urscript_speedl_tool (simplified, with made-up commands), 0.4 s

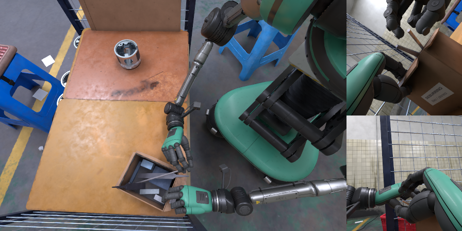R 40 585 58, 41 25 -88, -46 -78 -44, 25, tips 15 26 125, 24 66 125, 6 67 125, -10 40 66, -22 39 59. L -21 630 -41, -76 62 -21, 65 71 -26, 5, tips 15 -37 124, 24 -55 125, 6 -60 125, -10 -43 56, -22 -42 51. Camera 1092, -1 93 37, 100 1 0

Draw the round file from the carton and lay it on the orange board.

right: speedl(in_tool([-0.050, 0.003, -0.003, -0.01, 0.01, 0.00]), a=5)
right: rq_move(188)
right: set_thumb([0.000, 0.000, 0.000])
right: set_index([0.000, 0.000, 0.000])
right: set_middle([0.000, 0.000, 0.000])
right: set_ring([0.000, 0.000, 0.000])
right: set_little([0.000, 0.000, 0.000])
left: speedl(in_tool([0.000, 0.000, 0.000, 0.00, 0.00, 0.00]), a=5)
left: rq_move(255)
left: set_thumb([0.000, 0.000, 0.000])
left: set_index([0.000, 0.000, 0.000])
left: set_middle([0.000, 0.000, 0.000])
left: set_ring([0.000, 0.000, 0.000])
left: set_little([0.000, 0.000, 0.000])
